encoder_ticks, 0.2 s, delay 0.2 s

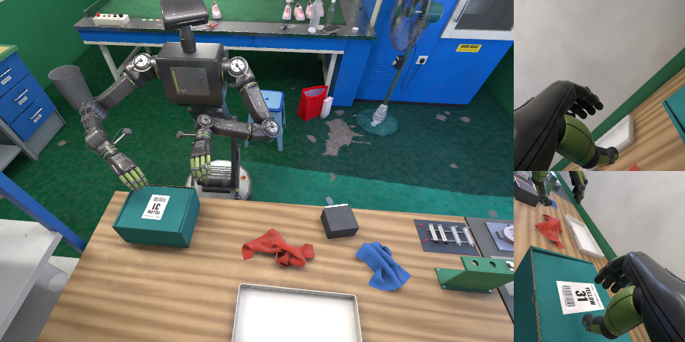R joints 61 43 -54 91 89 -46 -22, 587 -113 222, 24 33 -91, 53 74 41, 48, tips 15 15 124, 21 78 126, 4 78 126, -13 78 122, -28 81 109. L joints 53 32 -59 119 -11 -87 55, 571 133 262, 65 21 -73, -76 5 -65, 60, tips 15 -10 125, 21 -84 126, 4 -84 126, -13 -84 121, -28 -87 109. Torso joints 461. Base. Camera 1172 391 1045, -63 -5 -77, -7 100 0
2747,2540,1430,3080,3057,1522,1796,48,15,15,124,21,78,126,4,78,126,-13,78,122,-28,81,109,2647,2408,1381,3405,1922,1059,2678,60,15,-10,125,21,-84,126,4,-84,126,-13,-84,121,-28,-87,109,461,0,0,2048

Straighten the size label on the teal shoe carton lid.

2731,2682,1453,3232,2921,1543,2043,48,15,15,124,21,79,126,4,78,126,-13,78,122,-28,80,109,2647,2408,1381,3404,1922,1060,2678,59,15,-10,125,21,-84,126,4,-84,126,-12,-84,121,-28,-86,109,461,0,0,2048
